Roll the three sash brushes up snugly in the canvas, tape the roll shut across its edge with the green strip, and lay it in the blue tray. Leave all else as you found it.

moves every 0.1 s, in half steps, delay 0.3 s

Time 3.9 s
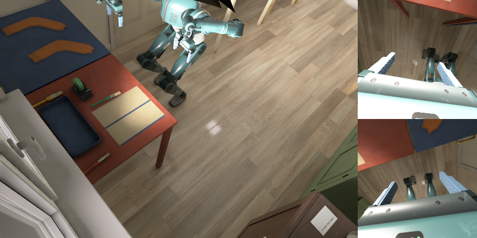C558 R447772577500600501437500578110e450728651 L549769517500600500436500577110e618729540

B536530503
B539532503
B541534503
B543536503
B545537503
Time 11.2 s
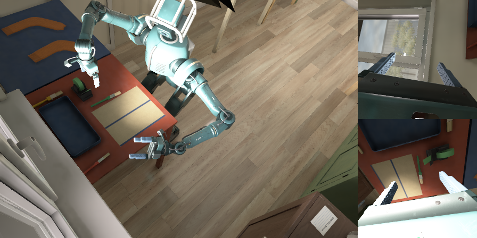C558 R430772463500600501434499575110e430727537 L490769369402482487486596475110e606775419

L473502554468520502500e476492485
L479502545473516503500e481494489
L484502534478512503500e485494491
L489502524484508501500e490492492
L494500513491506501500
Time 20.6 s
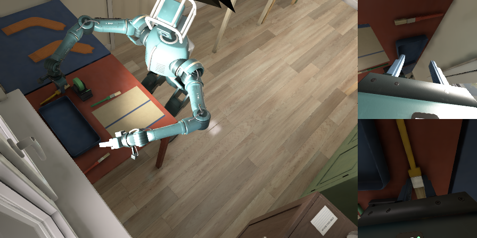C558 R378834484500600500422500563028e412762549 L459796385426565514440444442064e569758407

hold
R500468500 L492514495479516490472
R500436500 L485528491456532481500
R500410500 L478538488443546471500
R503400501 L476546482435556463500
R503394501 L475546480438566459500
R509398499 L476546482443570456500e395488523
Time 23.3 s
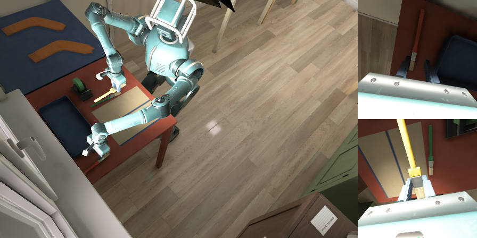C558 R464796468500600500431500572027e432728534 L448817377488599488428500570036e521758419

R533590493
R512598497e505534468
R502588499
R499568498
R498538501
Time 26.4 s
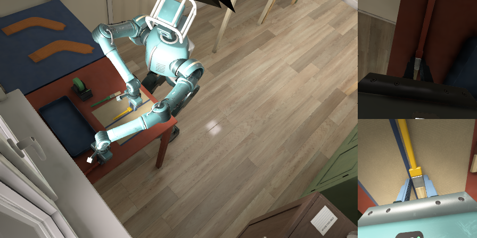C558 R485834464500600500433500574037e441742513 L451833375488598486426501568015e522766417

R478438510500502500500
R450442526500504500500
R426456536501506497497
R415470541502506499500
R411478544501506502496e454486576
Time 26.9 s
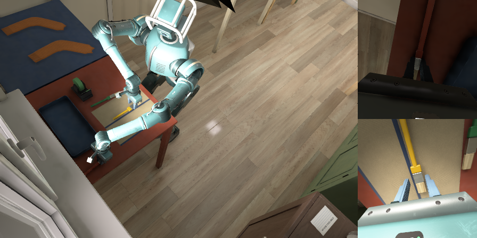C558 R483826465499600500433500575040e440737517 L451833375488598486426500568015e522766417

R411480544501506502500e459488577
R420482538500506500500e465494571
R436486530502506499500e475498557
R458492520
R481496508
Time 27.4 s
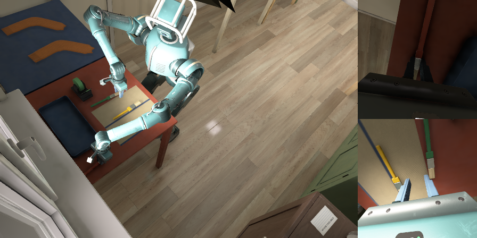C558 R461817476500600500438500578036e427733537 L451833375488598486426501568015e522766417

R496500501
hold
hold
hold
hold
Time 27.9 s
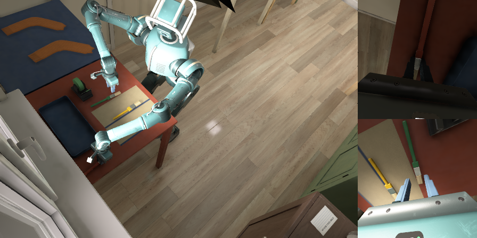C558 R451814481500600500440500580036e423733545 L451833375488598486426501568015e522766417

R498502497
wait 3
R500528500
R501556502500498500500
R501572502
R500570500
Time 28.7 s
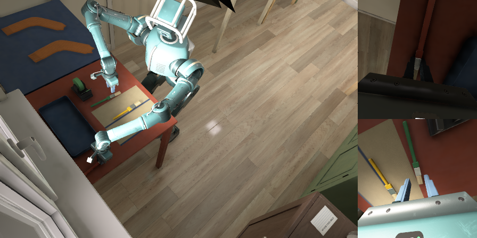C558 R451815481500600500440500580036e423733545 L451833375488598486426501568015e522766417

R499558498
R499540498e500512486
R497522499
hold
hold
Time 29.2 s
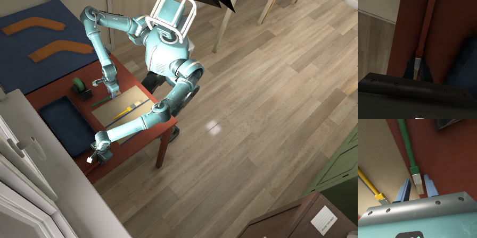C558 R452831481500600500439500579036e421740540 L451833375488598486426501568015e522766417

R499500498500500500465
hold
hold
hold
hold
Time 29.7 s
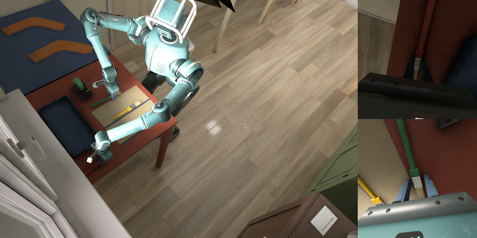C558 R452834481500600500439500579030e421741539 L451833375488598486426501568015e522766417

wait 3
R502470499
R511442495500498500500
R539444479500496500500
R567464463500496500500
R584482453500494500500e546486434
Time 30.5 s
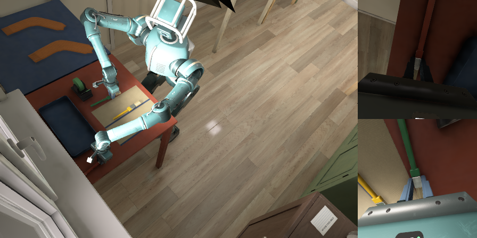C558 R452831481500600500439500579021e422740540 L451833375488598487426501568015e522766417

R589494449500494500500e550492427
R590502451500494500500e553502427
R585508454499494498500e553508434
R565522465
R541536475499498498500
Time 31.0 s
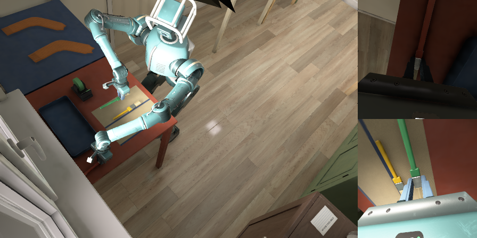C558 R469822472499600500435499576021e431735528 L451833375488598487426500568015e522766417

R518540488
R504532495
R499518498
hold
hold
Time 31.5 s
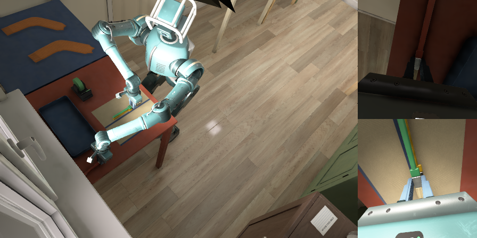C558 R484828464500600500433500574021e441739515 L451833375488598487426500568015e522766417

hold
R497502499502500499513
hold
hold
hold
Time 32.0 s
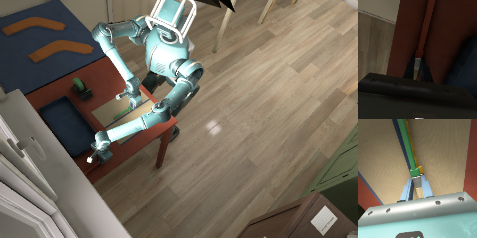C558 R484831463500600499433500574021e441740514 L451833375488598487426501568015e522766417

R500482500 L497498507
R496448501497500499500 L498468508
R482424509489500490505 L508444526
R460422523476498478500e429472599 L522444560500502500500
R441428531465498468509 L531466585e563438483
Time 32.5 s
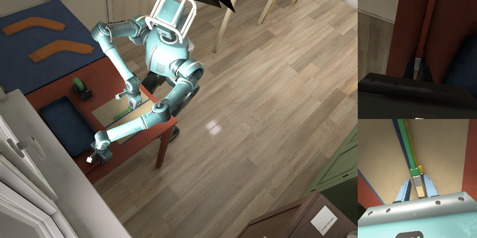C558 R484828463501600500433500574034e440740514 L450833376488599487427500568015e522766417

R432432535462500463500 L535482594502504499500
R427436538460500461505 L537490597
R427436538458500461500 L537494597502502499500
R427436538458500461504 L537494597500502500500
R425434539458500461500 L537494597500504500500e525470502
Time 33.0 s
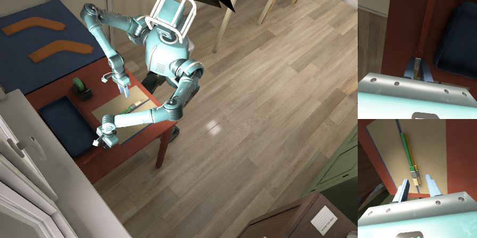C558 R471808470525593473437537569048e422737543 L457823394488598487428500570015e535752413

R424434540458500461505 L537494597e519468507
R422432541458500461500 L537494597501502497500
R420430543458500461505 L536494596501502497500
R420430543458498461500e523542571 L536494596502504499500
R423430543459498462504 L536496596
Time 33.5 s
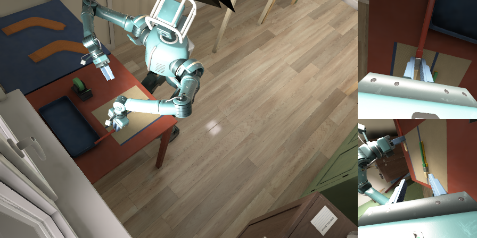C558 R451790482554560441460580544057e411759585 L467821421487598487430500571015e544744413

R427432543460500464500 L536494596500504500500
R439444535466500470500 L535494594e482474519
R459460525476498478500e505524508 L536494591502502499500e478470524
R475476514487498487500e502522503 L530496579502502499500
R492492505494500494500e501512502 L522496555
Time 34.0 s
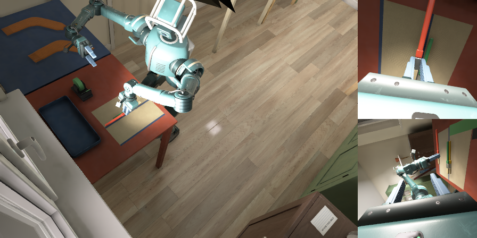C558 R430771493567512427492599509066e417771604 L477819447487598487432500573015e544737416

R500498500e501504502 L512498533502502499500
Re501502502
hold
hold
hold
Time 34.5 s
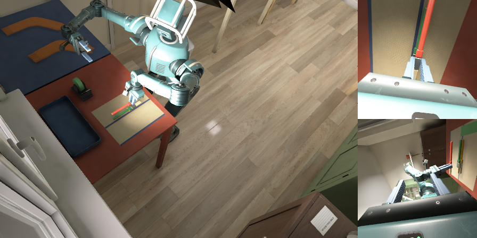C558 R426767496568500426500600500066e418775605 L483818463487598488433500574015e539732421

L500500500
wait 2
R501498502
hold
R500500500
hold
L500504500
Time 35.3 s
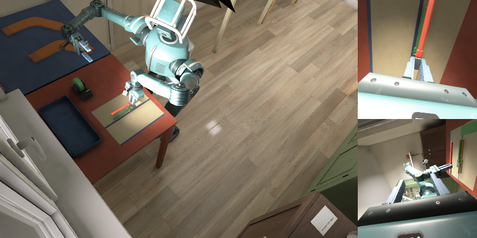C558 R426767496568500427500600500066e418775605 L483818462487599489433500574015e539732421

L503526501500496500500
L506546501500494500500
L506546501
L503534501
L500518500
hold
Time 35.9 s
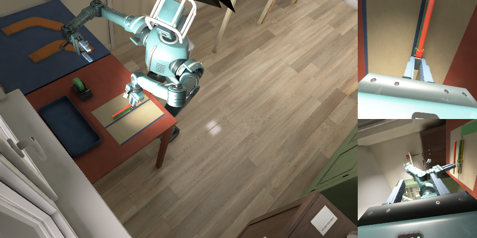C558 R426767496568500427500600500066e418775605 L484825463488599488431500573015e536734421

L500500500
L500500500
L500500500500500500513
hold
hold
hold
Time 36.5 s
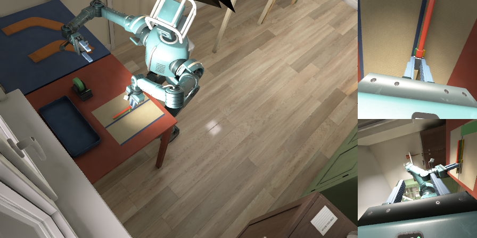C558 R426767496568500427500600500066e418775605 L484828463487599488431500573015e534736420

L500496500
L498470501
L489444505502500499500
L460452519506500494500
L429478534510500489503e438500529
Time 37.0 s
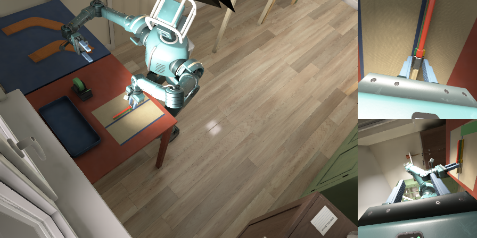C558 R426767496568500427500600500066e418775605 L484827463488599488431500573028e534736420

L413498542511500488500
L413508542511500488503
R500500500 L426512536511500491500
L444512527507500493500
L469506515505500497500
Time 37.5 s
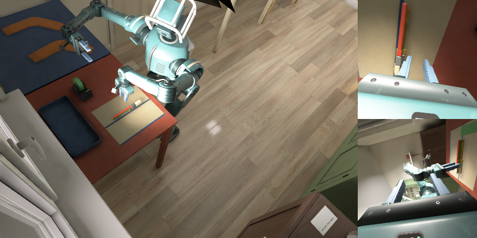C558 R426767496568500427500600500066e418775605 L468819470495600495431500572032e525735425

hold
hold
hold
L498528501497500499500
L497554502495500496500
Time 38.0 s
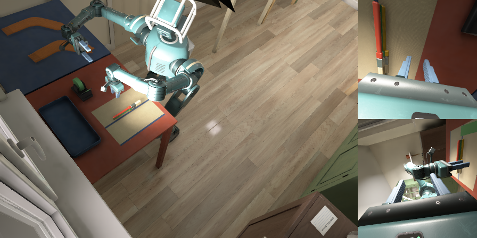C558 R426767496568500427500600500066e418775605 L458821475500600500431500572032e514741431

L497556502e475520514
L498544501499500498500
L501532502
L500526500
L502514499
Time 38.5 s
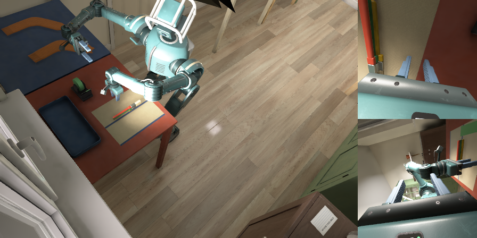C558 R426767496568500427500600500066e418775605 L458831476502600498431503572032e510745432

L504512495500500500493
L506512494
L504512495500500500492
L506512494
L506512494503500501490
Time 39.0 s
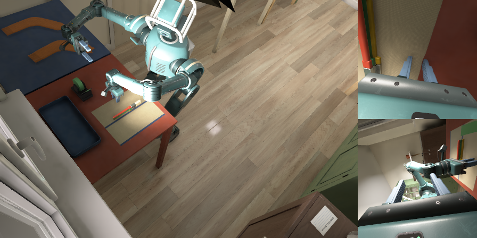C558 R426767496568500427500600500066e418775605 L458834475502600497431504572026e509747433

L509512492503500501490
L506512494503500501494
L507512496500500500495
L503512498
hold
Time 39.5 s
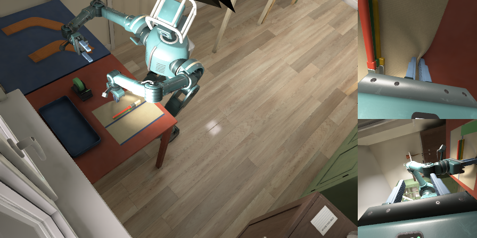C558 R426767496568500427500600500066e418775605 L460834473502600497431503572007e511746431

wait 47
L503510498
L503506498
hold
hold
L511486491508500505500
L518468481516500513500
L521458477520500520500
L522460476520500520500
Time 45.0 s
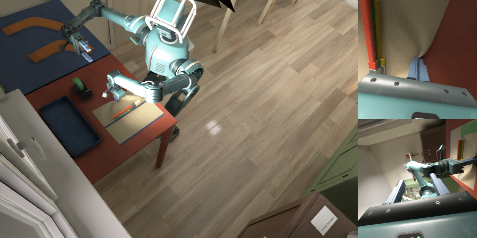C558 R426767496568500427500600500066e418775605 L460834473502600498431503572003e511746431

L526464474521500522500
L528468470524500522500
L531476468525500524500e606526454
L533484466525500524500e609534462
L533490466525500524500
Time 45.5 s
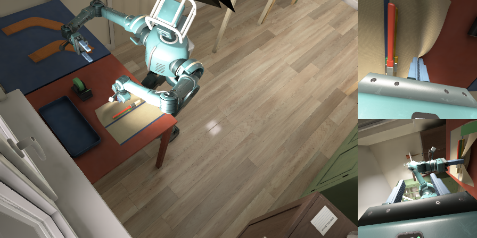C558 R426767496568500427500600500066e418775605 L466824467485598515433478571002e532746417

L532494465527500523500
L530500466526500526500
L527506468526500526500
L523512473526500526500
L519518478526500526500
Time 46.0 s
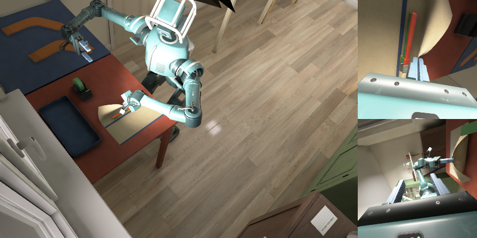C558 R426767496568500427500600500066e418775605 L475820458464585538441448562002e562756407

L515526483524500522500
L512532485519500518500
L508524490507500507500
L504512495497500499516
hold
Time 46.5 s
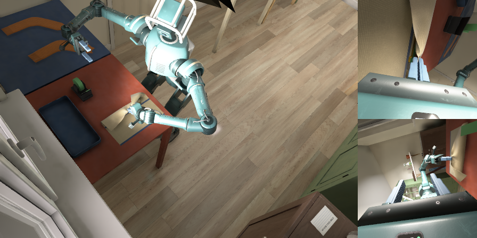C558 R426767496568500427500600500066e418775605 L481824452446563557456422545002e583772408

hold
hold
L500500500498502497500
L500496500491502489500
L498494501481500482511e474462493
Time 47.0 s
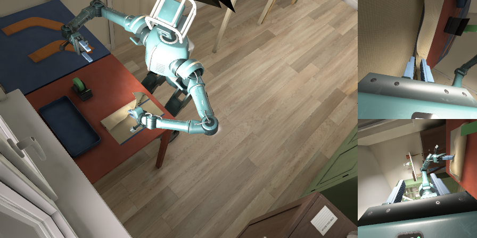C558 R426767496568500427500600500066e418775605 L482827450444560558459420543018e585774409

L493490507474500474500
L488486510468500469513
L485484510466500467500
L485480510465500468508
L485480510464500466500e403428513
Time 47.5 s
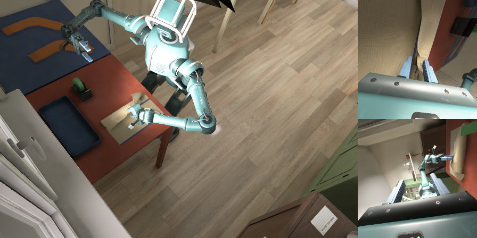C558 R426767496568500427500600500066e418775605 L481826451453573550450432553029e578768407

L486480512465498465509e403424523
L486478512466498467500
L487478509468500469504
L488482508475502476500
L493486507482500483500
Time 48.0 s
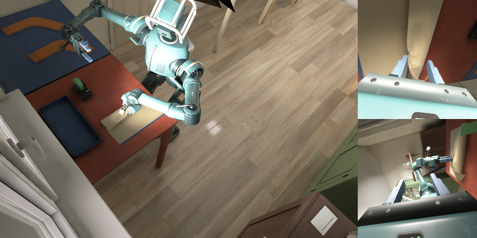C558 R426767496568500427500600500066e418775605 L477820453480596521434471569054e554749409

L498494504491500489500
L498498501
L499500498500500500500
L500500500
hold
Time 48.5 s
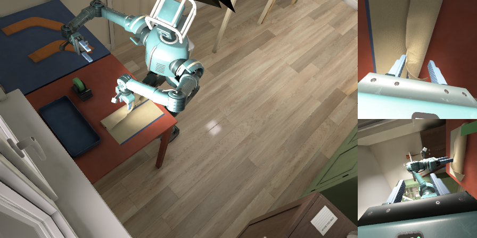C558 R426767496568500427500600500066e418775605 L475816455500600500431500572058e536740417

hold
L488506522511500491500
L476512544522500479500
L468514561530500469500
L468516568532500465500
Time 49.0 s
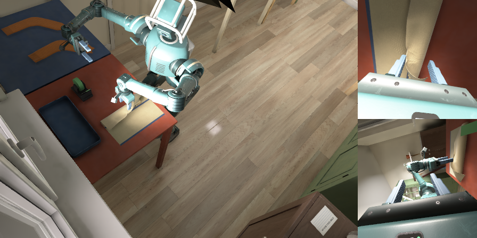C558 R426767496568500427500600500066e418775605 L475816455500600500431500572058e536740417

L477522570535502465500e424552530
L491530563536502464500
L513540553533500466500
L532546549530500469500
L541534545518500481500
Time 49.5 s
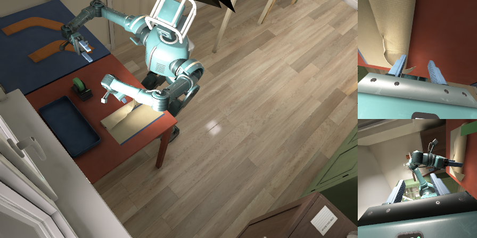C558 R426767496568500427500600500066e418775605 L468820471527593526431500573058e518751423

L545514543507500493500
L542492535
L539476523e520478487
L539466505e526468485
L544466490
